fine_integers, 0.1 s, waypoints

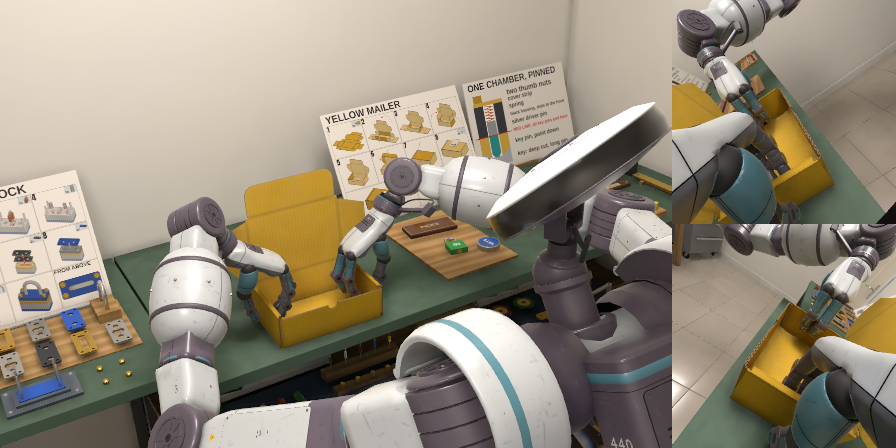R 790 -54 918, 0 0 -100, 3 100 0, 31, tips 21 32 153, 30 84 154, 6 84 154. L 784 176 941, 0 0 -100, 2 100 0, 32, tips 21 -32 153, 30 -84 155, 6 -84 154. Base. Camera -561 690 1849, 80 -40 -45, -47 -88 -5
78981,-5443,91835,-472,-31376,-61,3133,2136,3211,15287,2955,8371,15426,558,8396,15428,78439,17579,94061,-344,-31395,-40,3200,2110,-3177,15307,2962,-8418,15468,603,-8416,15439,0,0,0

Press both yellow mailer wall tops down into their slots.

79030,-5396,92382,-411,-31306,43,3159,2152,3192,15291,2951,8390,15428,553,8419,15437,78589,17580,94408,-436,-31397,12,3131,2127,-3165,15311,3016,-8332,15384,607,-8380,15440,-5,-14,-10
